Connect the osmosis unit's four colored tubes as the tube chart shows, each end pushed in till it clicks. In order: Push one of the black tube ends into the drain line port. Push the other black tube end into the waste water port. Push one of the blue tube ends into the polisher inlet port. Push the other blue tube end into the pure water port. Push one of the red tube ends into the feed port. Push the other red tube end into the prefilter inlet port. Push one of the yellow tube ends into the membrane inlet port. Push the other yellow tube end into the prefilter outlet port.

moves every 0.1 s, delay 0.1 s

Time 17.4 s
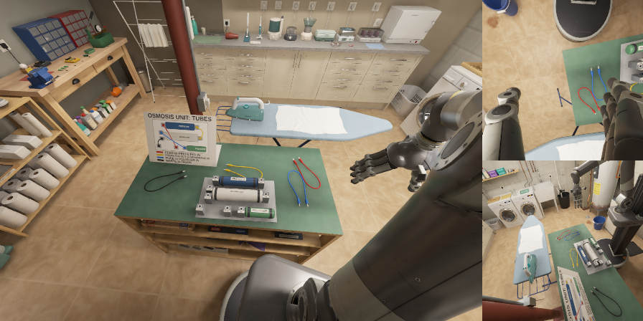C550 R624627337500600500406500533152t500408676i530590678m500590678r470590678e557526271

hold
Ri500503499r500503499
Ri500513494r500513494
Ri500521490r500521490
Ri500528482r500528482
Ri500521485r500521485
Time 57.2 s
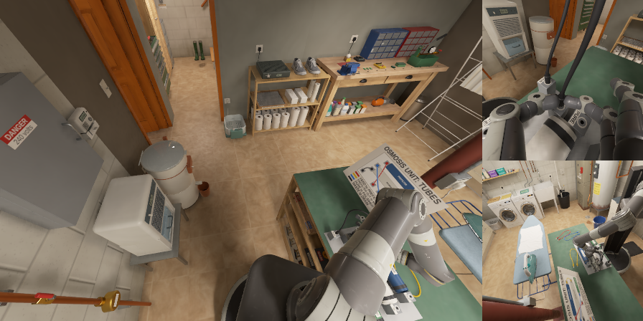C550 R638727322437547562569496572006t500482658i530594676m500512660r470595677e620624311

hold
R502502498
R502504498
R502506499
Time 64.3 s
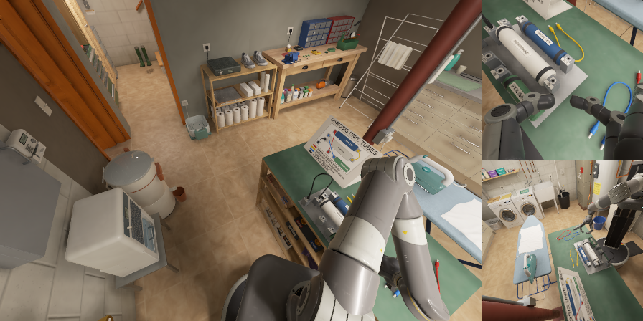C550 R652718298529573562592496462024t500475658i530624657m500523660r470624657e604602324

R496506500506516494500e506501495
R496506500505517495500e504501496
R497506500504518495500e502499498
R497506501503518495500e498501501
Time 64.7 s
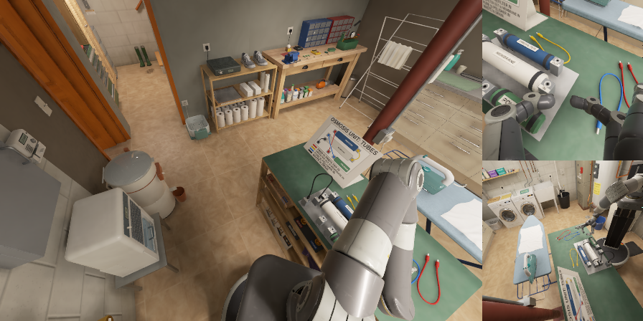C550 R651720298547565559581493442024t500475658i530624657m500523660r470624657e607601322

R497506502502518495500e493500506
R497505503501518496500e487498510
R497505503499518498500
R498505502498518500500
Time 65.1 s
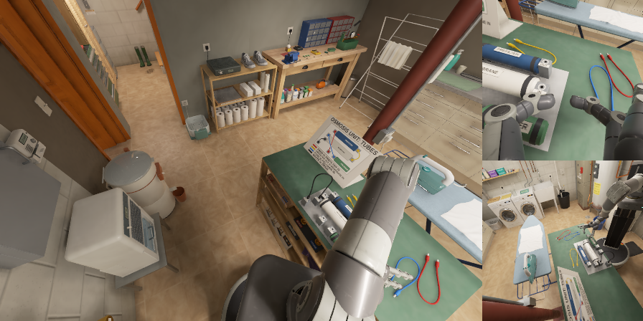C550 R650723298569558543559491420024t500475658i530624657m500523660r470624657e604601324

R499504502498518502500
R500504501497518505500
R502504499496516508500
R505503497495513511500
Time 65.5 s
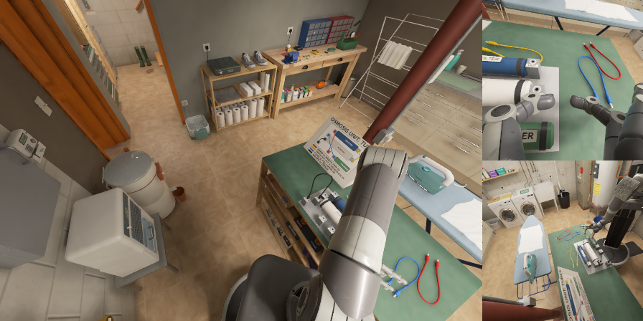C550 R650725298576561522535489407024t500475658i530624657m500523660r470624657e596594328

R509503494495511514500
R512503491496507517500
R514503488497503519500
R515503485497500520500
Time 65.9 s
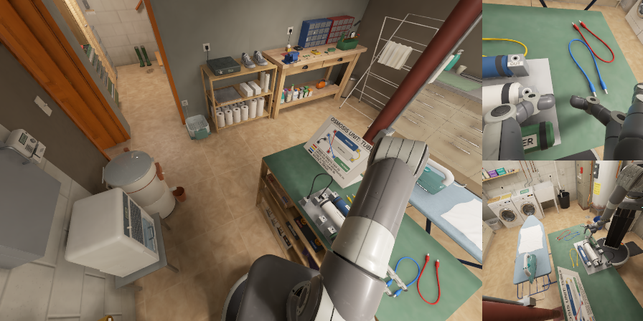C550 R653727295565576506522489403024t500475658i530624657m500523660r470624657e597581321

R516502484497497519500
R517501484497496518500
R517502484497495518500
R515503484497494516500
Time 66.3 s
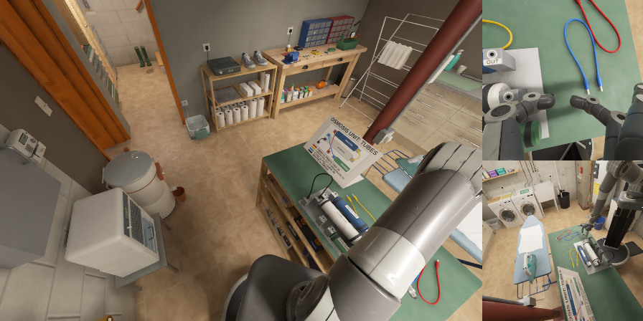C550 R659729289542591503526491404024t500475658i530624657m500523660r470624657e610570302

R515503484497494515500
R514503486497494514500
R516503485497493514500
R516505484497493515500
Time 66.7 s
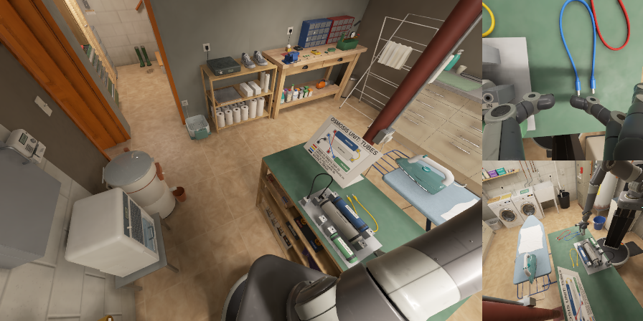C550 R664731283520598501536493407024t500475658i530624657m500523660r470624657e623568279

R514506485497493513500
R512508488497494511500
R508511491497495509500e514521479
R506512493498496507500
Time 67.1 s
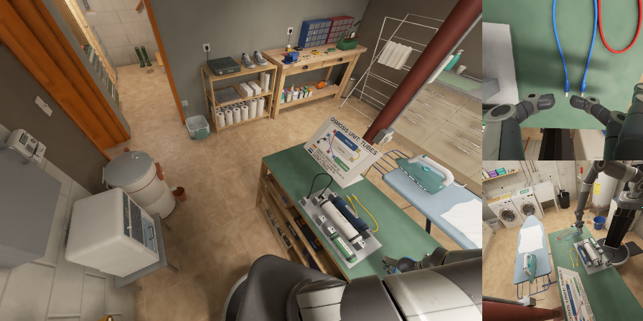C549 R669733277503600497545496411024t500475658i530624657m500523660r470624657e631575261

R503508496
R501502499
hold
hold
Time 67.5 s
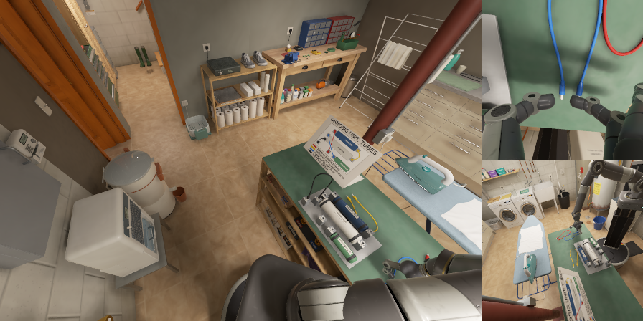C550 R671737274495600495550498413024t500475658i530624657m500523660r470624657e635580257

R500509500
R499517501
R498519501
R500516500
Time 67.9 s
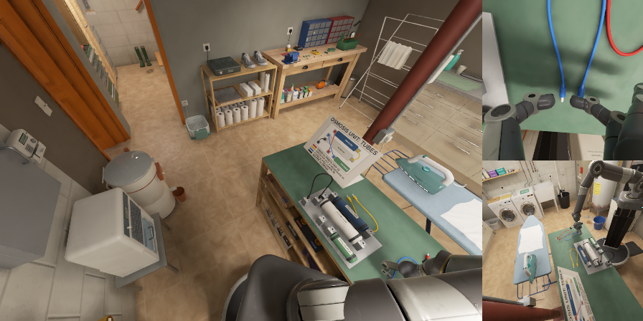C550 R671740275495600495550498413024t500475658i530624657m500523660r470624657e636583258

R499512501500501499500
R497508504500502500500
R496504507500503500500
R496502508500505500500
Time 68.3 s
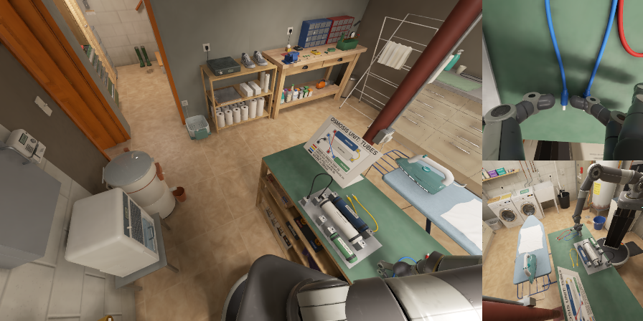C550 R671746275495600495548498412024t500475658i530624657m500523660r470624657e637588260

R496504507500505500500
R496505506500504500500
R497504504
R499501502500501500500
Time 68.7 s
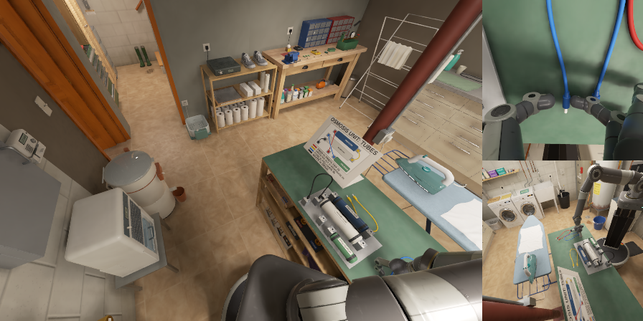C550 R669748279494600495542498409024t500475658i530624657m500523660r470624657e637589263

hold
hold
hold
Rt500504500m500496500
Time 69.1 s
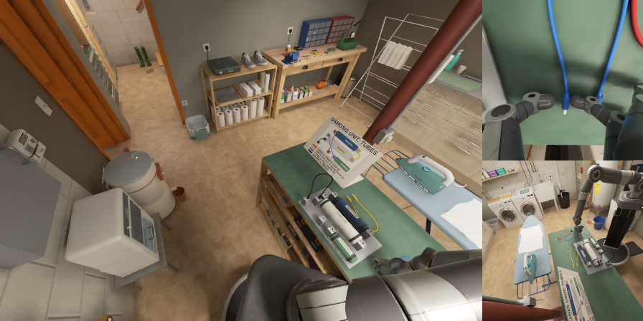C550 R669748279494600495541498409024t500475658i530624657m500523660r470624657e637589263

Rt500505500m500495500
hold
Rt500504500m500495500
Rm500495500
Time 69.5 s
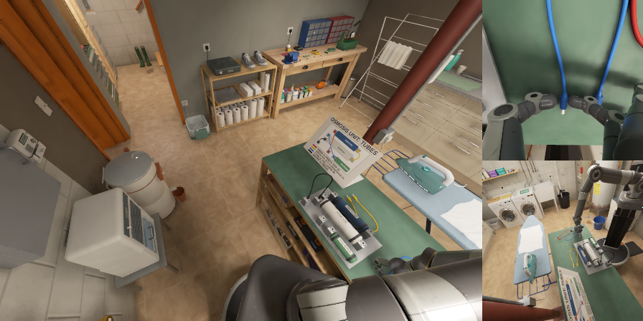C550 R669748279494600495541498409016t500479658i530624657m500519660r470624657e637589263

Rt500503500m500495500
Rt500503500m500495500
Rt500501500m500499500
Rt500504497i500497502m500491495r500497502
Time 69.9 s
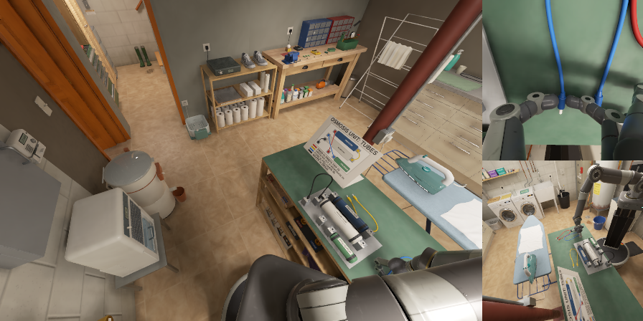C550 R669748279494600495541498409010t500481658i530624657m500514660r470624657e637589263

Rt500510493i500493506m500482488r500493506
Rt500515490i500493506m500476483r500493506
Rt500514491i500492506m500478485r500492506
Rt500515492i500492506m500477486r500492506
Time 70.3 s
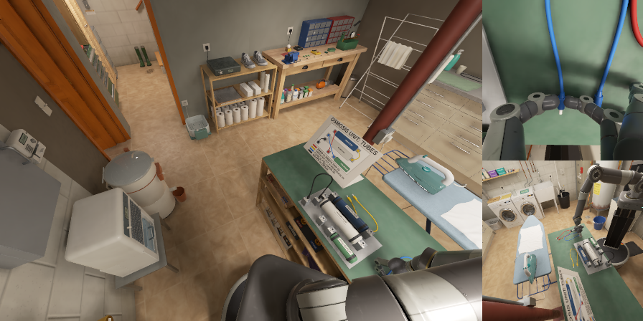C550 R669748279494600495541498409006t500483657i530619662m500512658r470618662e637589263

R499500500i500492506r500492506
Ri500492505r500492505
R499499500i500492505r500492505
R499492501501500499500i500492505r500492505
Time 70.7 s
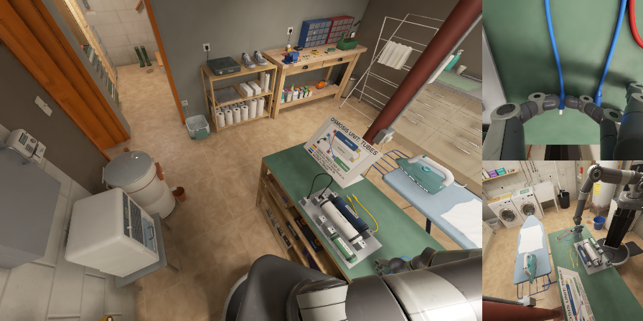C550 R669748279495600495541497409005t500483657i530615665m500512659r470610668e637589264

R499483501i500492505r500492505
R501474500503500496500i500492505r500492505
R501469500505501492500t500515491i500492505
R502470500506501488500i500492505r500496502
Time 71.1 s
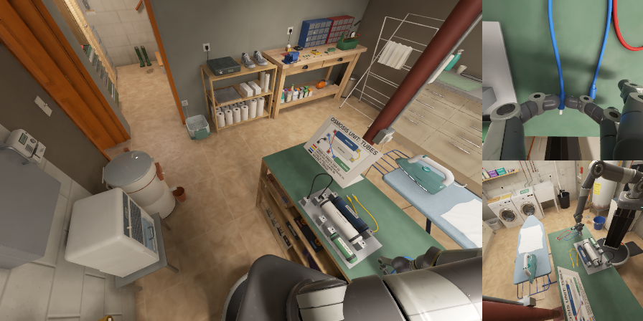C550 R669739279500600498541498409005t500483657i530605671m500512659r470600674e634581263

R502474501506502485500i500491504
R502479502507503484500
R503482503508502483500
R503485502508502483500i500499501r500499500
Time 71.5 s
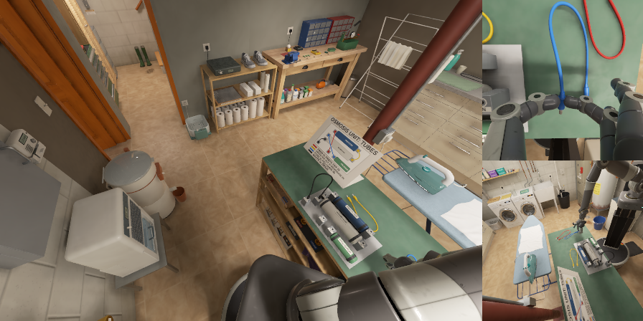C550 R671728280523597508538498407005t500483657i530595676m500512659r470597676e627568266

R504486502507503483500e487495530
R504487503507504483500
R504488504507504482500r500498501
R504489503506504482500
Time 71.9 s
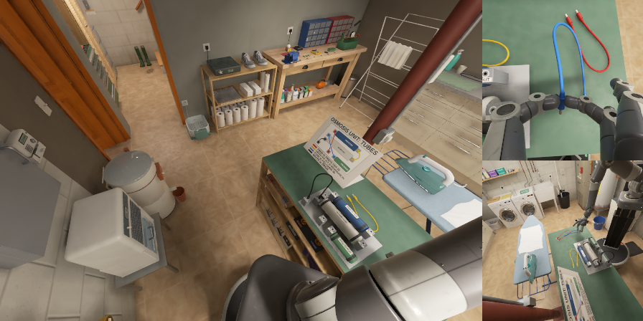C550 R673722281547587516533500406005t500483657i530595676m500512659r470596676e621565276

R504489503506503482500
R504489504506503482500
R503489504506504482500
R503488506506504481500
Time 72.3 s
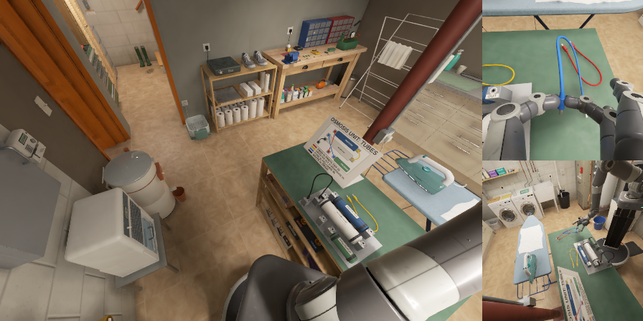C550 R675716283569570521528501404005t500483657i530595677m500512659r470594677e622569282

R502487507505504481500
R501484508505504482500e509523508
R500481510505505482500e508522508
R495477516505505482500
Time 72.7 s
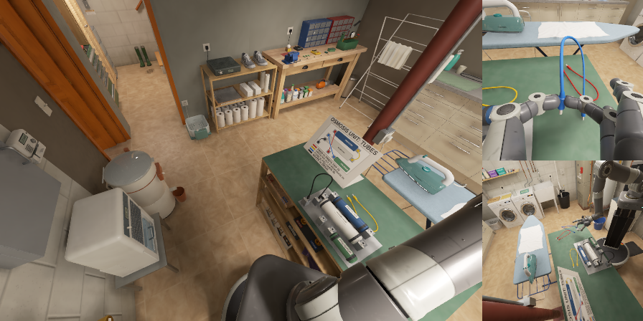C550 R676708286586547521523501403005t500483657i530595677m500512659r470594677e626577284

R489474520504506484500
R479472524503508487500
R469472527502510490500
R461477528501512493500
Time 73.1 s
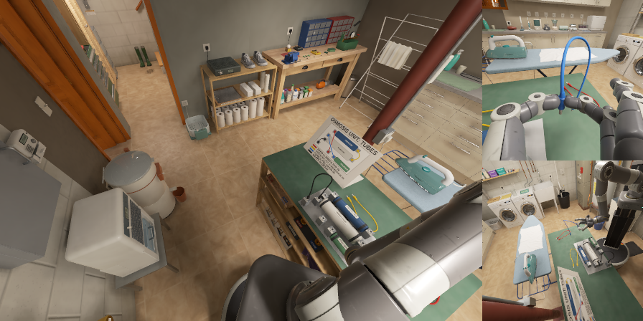C549 R669696295595528513513502401005t500483657i530595677m500512659r470594677e625580289

R457482527501513495500
R454487526500514497500
R452490525500515498500e462497541
R450492524500515499500e461498537
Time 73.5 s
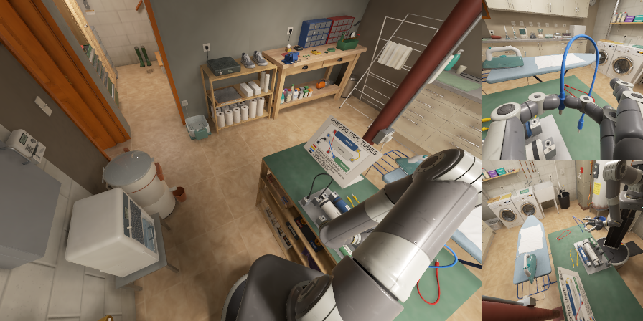C550 R650688306597523495494502400005t500483657i530595677m500512659r470594677e613577305

R449494522499515500500e460499534
R450497522499515500500e461501531
R452499521500515500500e463503527
R457500518500513500500e467503523
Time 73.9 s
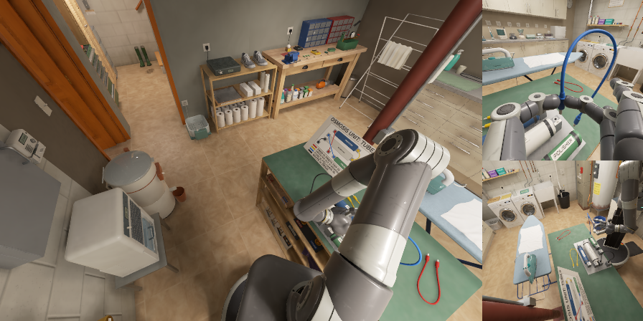C550 R629684315594522474473501404005t500483657i530595677m500512659r470594677e596576319

R462502516500512501500e472505519
R468505513500510501500e478508515
R476507510500507501500e483509512
R487505506500504500500e490506508
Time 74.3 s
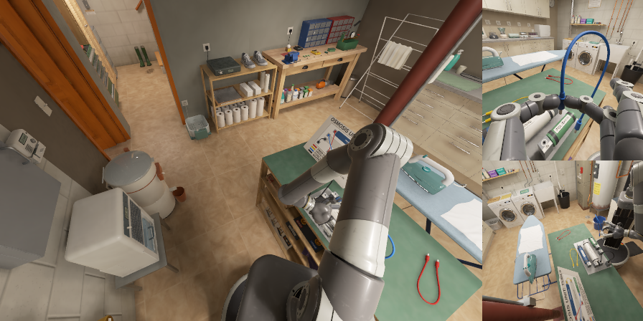C550 R613685320589522460459500409005t500483657i530595677m500512659r470594677e584578327

R496502502500502500500
hold
hold
hold
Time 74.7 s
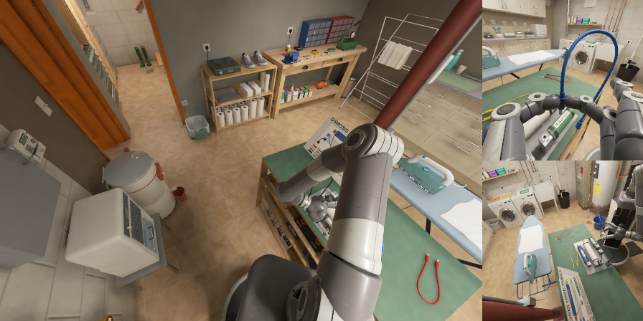C550 R611687321588522457456500410005t500483657i530595677m500512659r470594677e581580330

R499500500
hold
hold
hold
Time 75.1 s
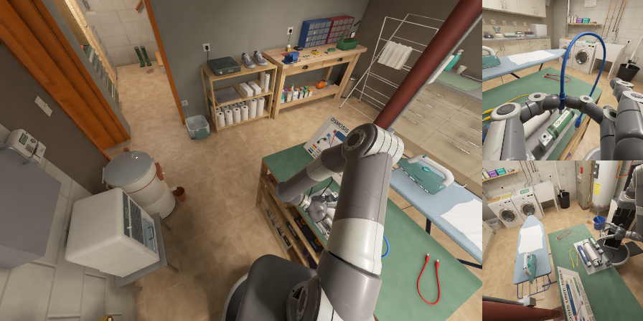C550 R611687321588522457456500410005t500483657i530595677m500512659r470594677e581580330

hold
hold
hold
hold
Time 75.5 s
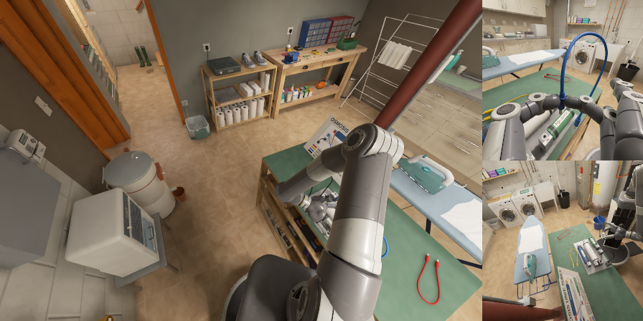C550 R611687321588522457456500410005t500483657i530595677m500512659r470594677e581580330

hold
R501512500500503502500
R503524500500507503500
R506532502499509503500e515528505
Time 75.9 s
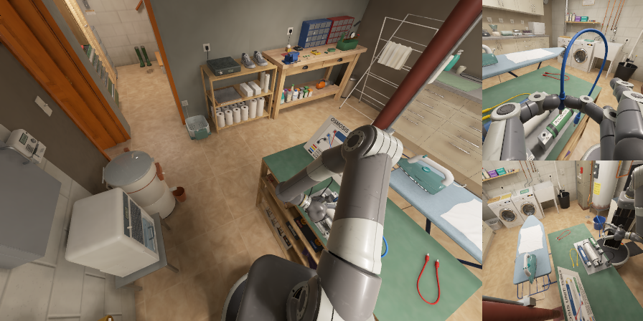C549 R611690321586524454453499412005t500483657i530595677m500512659r470594677e582581330

R507536503499509503500e517534505
R511539504500508501500e512539507
R513540505499506499500e507543508
R511537507497505496500e496545511
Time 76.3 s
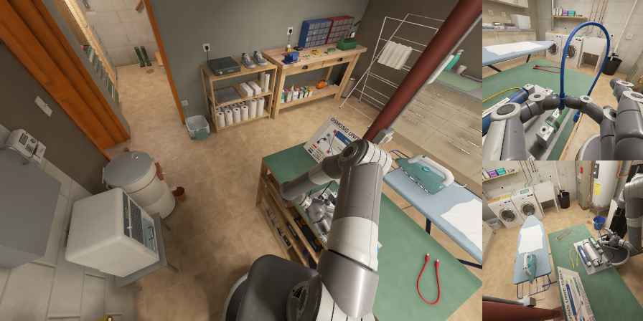C549 R615707323578525443442497419005t500483657i530595677m500512659r470594677e587596333

R508532510495504493500e485546513
R506522512494502493500e483541511
R504515512495501494500e484532508
R503510510496500494500
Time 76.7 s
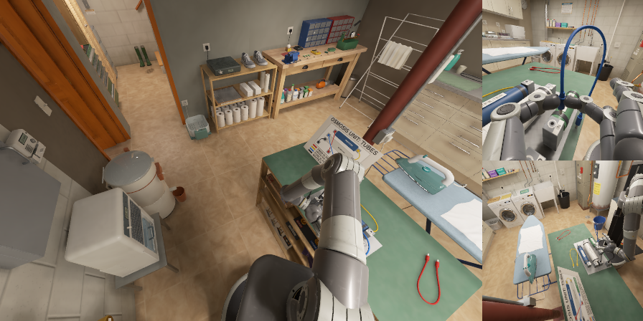C550 R619718327576512436436496423005t500483657i530595677m500512659r470594677e583617338

R502507508496500495500
R501503506
hold
hold
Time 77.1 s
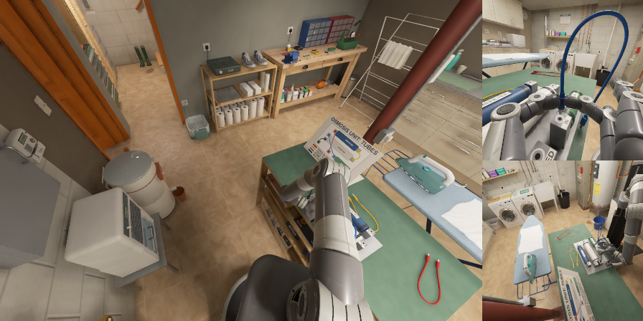C550 R620720330576505435436497424005t500483657i530595677m500512659r470594677e577625340

hold
hold
hold
Rt500516491m500475484
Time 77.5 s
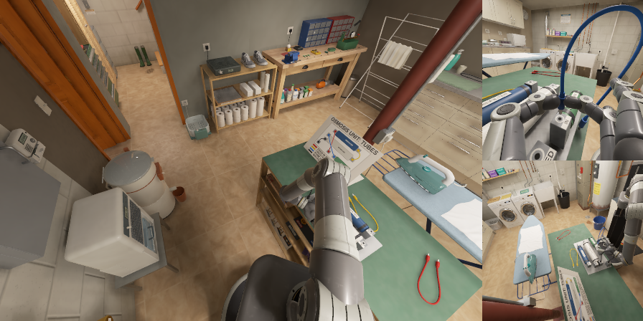C550 R619720330576505436436497423005t500483657i530595677m500512659r470594677e577625340

hold
hold
hold
hold
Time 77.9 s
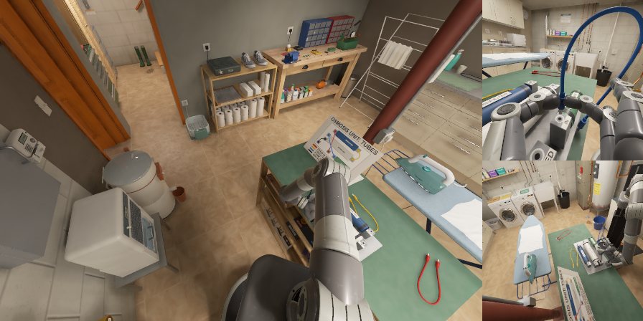C550 R619720330577505436436497423005t500484657i530595677m500512659r470594677e577625340

hold
hold
hold
hold
